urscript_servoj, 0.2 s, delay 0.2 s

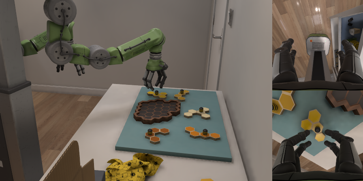R joints 40 -7 70 45 127 139 -62, 426 -484 70, 0 0 -100, -87 50 0, 39, tips 18 -28 146, 18 27 146, -18 27 146, -18 -27 146. L joints -30 -33 85 62 117 152 -123, 389 17 97, 0 0 -100, 0 -100 0, 126, tips 18 74 147, 18 -74 147, -18 -74 147, -18 74 147. Torso joints 687. Base. Camera -837 -947 579, 85 38 -37, 41 -91 0
servoj([0.6922, -0.1169, 1.2144, 0.7920, 2.2208, 2.4177, -1.0901]) # right
rq_move(175) # right
set_thumb([0.018, -0.028, 0.146]) # right
set_index([0.018, 0.027, 0.146]) # right
set_middle([-0.018, 0.027, 0.146]) # right
set_ring([-0.018, -0.027, 0.146]) # right
servoj([-0.5296, -0.5775, 1.4888, 1.0807, 2.0393, 2.6454, -2.1431]) # left
rq_move(0) # left
set_thumb([0.018, 0.074, 0.147]) # left
set_index([0.018, -0.074, 0.147]) # left
set_middle([-0.018, -0.074, 0.147]) # left
set_ring([-0.018, 0.074, 0.147]) # left
set_torso([0.687])
set_base([0.000, 0.000, 0.0000])

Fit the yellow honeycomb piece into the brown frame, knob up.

servoj([0.6921, -0.1110, 1.1443, 0.8206, 2.2676, 2.3516, -1.0431]) # right
rq_move(227) # right
set_thumb([0.018, -0.014, 0.146]) # right
set_index([0.018, 0.014, 0.146]) # right
set_middle([-0.018, 0.014, 0.146]) # right
set_ring([-0.018, -0.014, 0.146]) # right
